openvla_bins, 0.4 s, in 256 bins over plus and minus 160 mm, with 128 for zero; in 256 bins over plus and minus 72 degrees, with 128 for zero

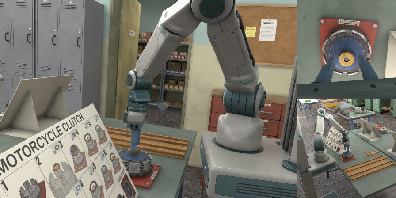R -46 156 875, -8 98 18, -11 17 -98, 50. Base. Camera 415, 8 -98 -17

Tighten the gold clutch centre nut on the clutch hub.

131 84 121 128 128 128 116 128 128 128
